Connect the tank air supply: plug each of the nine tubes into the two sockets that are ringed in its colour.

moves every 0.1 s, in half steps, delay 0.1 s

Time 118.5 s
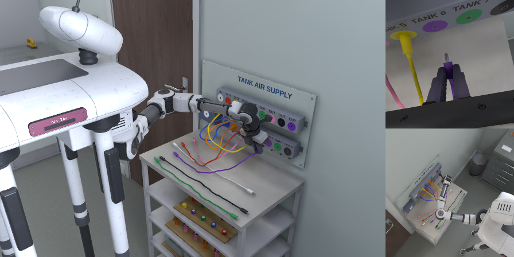C528 R572702571530592527565500424013e471652591

R517486518
R513492510
R507496504
hold
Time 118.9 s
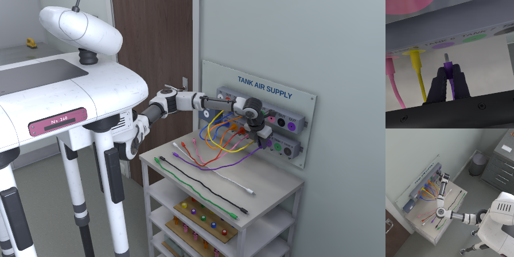C528 R576699575530592527567500426013e474651590

hold
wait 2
R501500505
R505500510
R509500512
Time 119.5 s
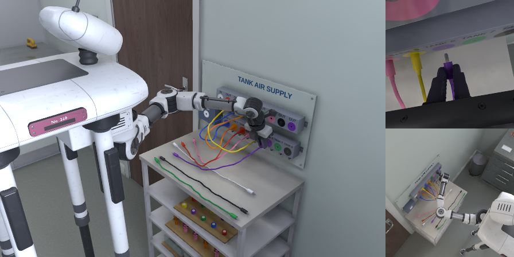C528 R577699576530592527567500425013e474651589

R511500509
R513500510501500498500
R515500514
R516500516502500497500
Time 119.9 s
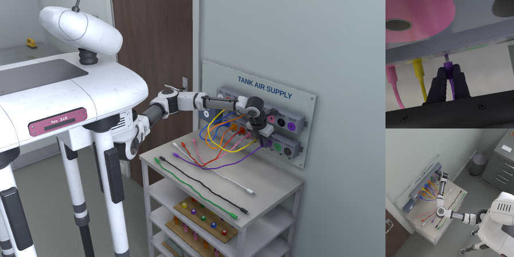C528 R579699578530591527567500425013e475651589

R518500516503500495500e506494501
R518500516505500496500
R518500516
R518500516503500495500
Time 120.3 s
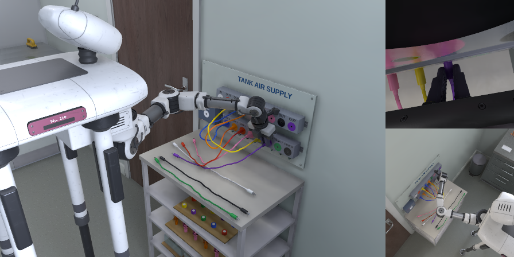C528 R581699580530591528567501425013e477651588

R519500519
hold
R518500516
R513500513504500493500
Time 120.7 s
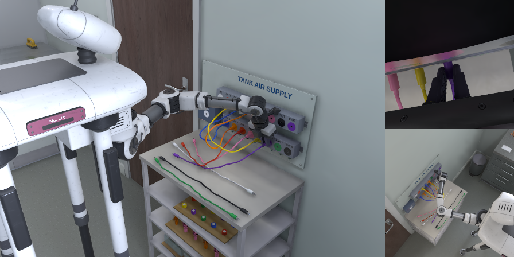C528 R581699580530592527567501425012e477651588

R508500507502500497500
R502500501501500498500
R497500498498500499500
hold
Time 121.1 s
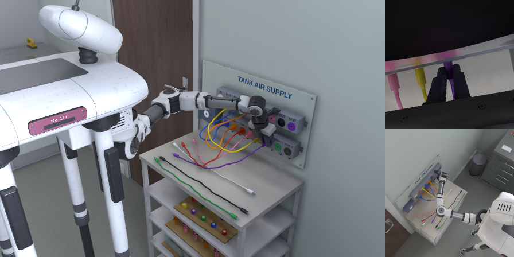C528 R581699580530591527567501425012e476651588

R497500498
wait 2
R497500498501500503510
hold
R497500498499500502500
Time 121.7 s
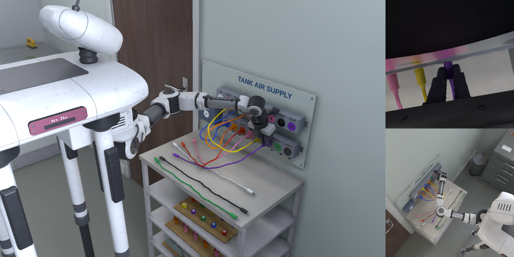C528 R581699580530591527566500425012e476651588

hold
hold
hold
R496490495
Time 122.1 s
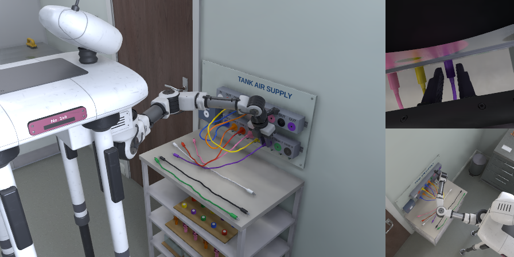C528 R580699579530592527566500425022e476651589

R490472489
R482464473501506498500e485476505
R471470452501518498500
R468484441501528498500
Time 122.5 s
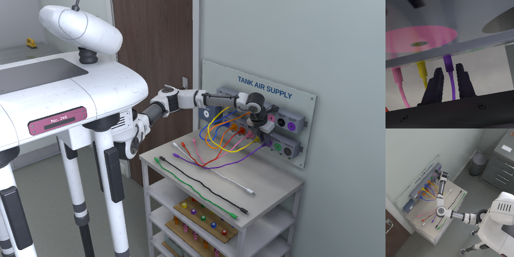C528 R578695577531591526565500424022e475648589

R472502441503534499500
R477516442503538499500
R478522443501540498500e476514509
R477524444499540497500
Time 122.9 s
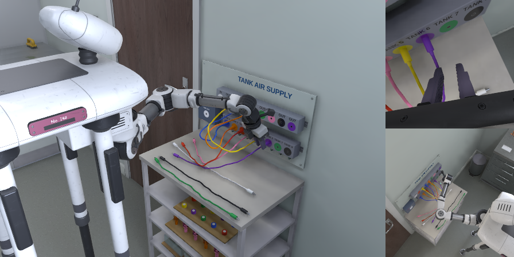C528 R572695562538591518542501409022e468650592

R477526444499540497500
R479526445501538498500
R479526445501538498500
R479526445499538497500e484522504
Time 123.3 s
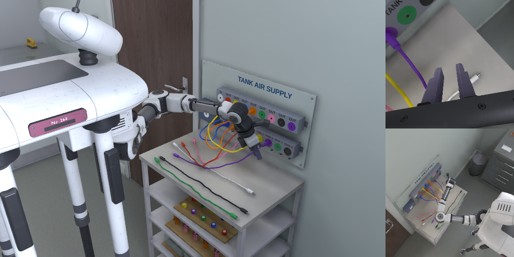C528 R567699552543590508518501402022e464654593

R477526444499540497500e484516504
R477526444499540497500
R477526444499540497500
R476526446499538497500
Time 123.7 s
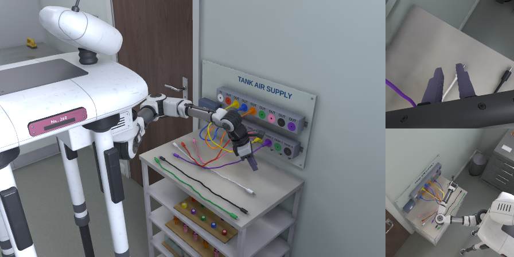C528 R562705539546589494485500401022e460659594

R477526444499538497500
R477524444499540497500
R476526446499540497500e496514500
R476526446499538497500
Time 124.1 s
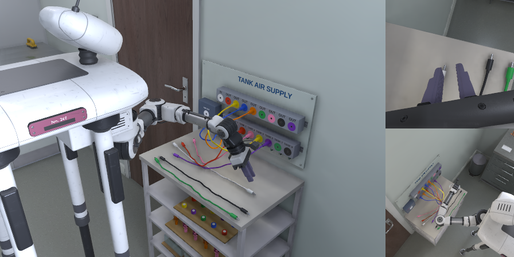C528 R558710529545588482461501408022e460664594

R476526446497538498500
R476530446497538498500
R477532449498536499500
R480534455498528499500
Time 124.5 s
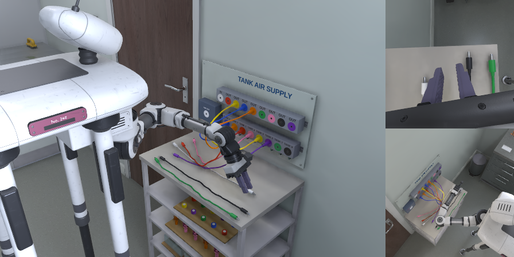C528 R552717516538586467434501425022e460669593

R485534467498516499500
R491532480500508500500
R496526491e504508498
R499518497e500504500
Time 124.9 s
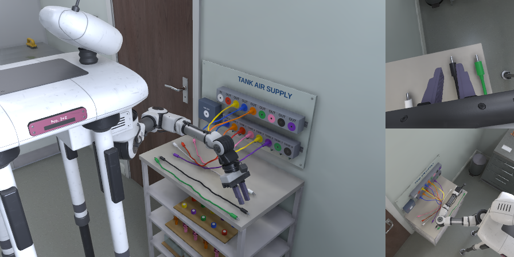C528 R549723509535586463426500433022e461673592

R500510500e500502500
hold
hold
hold
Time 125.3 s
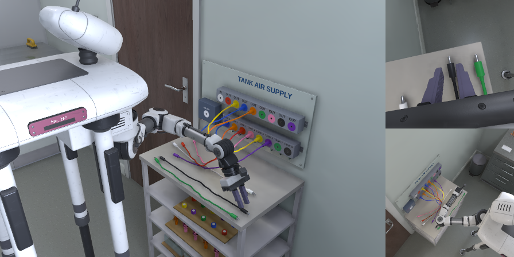C528 R549725509535586463426500432022e461673592

R500510500
R499522497
R499528497
R499524497
R500520500
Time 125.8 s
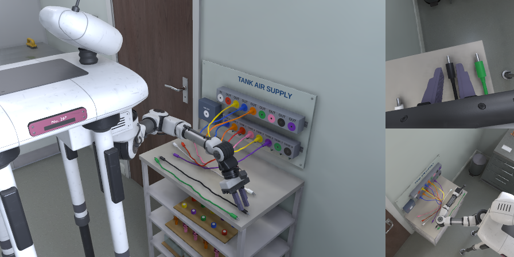C528 R549729509535586463426500432022e461675591

R500514500
R499508502
hold
hold
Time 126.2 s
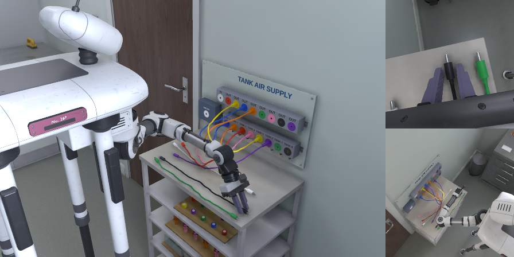C528 R549732509535586463426500432022e461677591

hold
R500500500500500500478
hold
hold
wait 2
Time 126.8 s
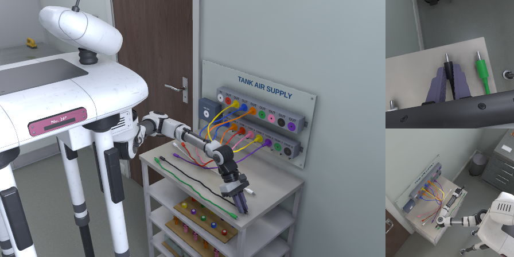C528 R549732509535586463426500432013e461677591

hold
R505490503
R511470509
R515450514500492500500e506470506
R520436517498482499500e506464506
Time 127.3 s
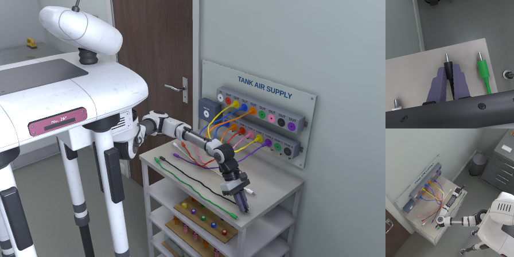C528 R550729510535586463426500432012e461676591

R521432515498472499500
R518436513500466500500
R516442512500462500500
R518444513500460500500
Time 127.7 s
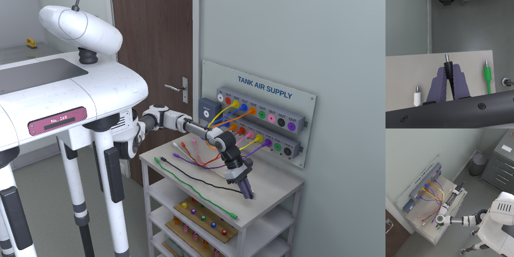C528 R554714514542586471443500418012e464667592

R518446516500460500500
R522448518500460500500e522468499
R523452523500460500500e523464497
R528458531501460498500
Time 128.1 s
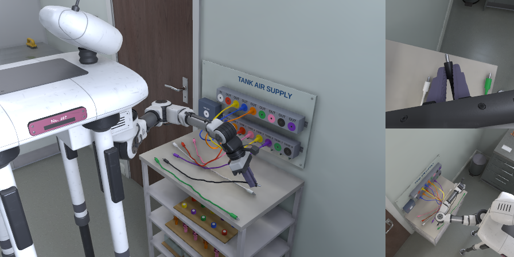C528 R558704517548586483466500406012e467663591

R530464535501462498500
R535474540500462500500
R537482543500460500500
R537492548500460500500e521484492
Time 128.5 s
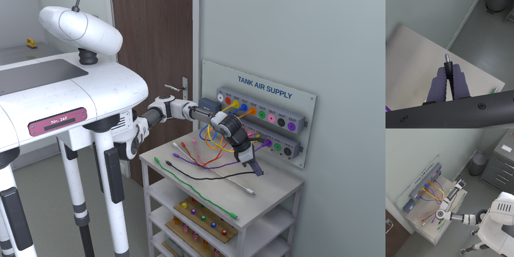C528 R565697524551586497494500400012e472657590

R537498548500460500500e521486492
R537502548500460500500e525488489
R537504548500462500500
R538504549501462498500
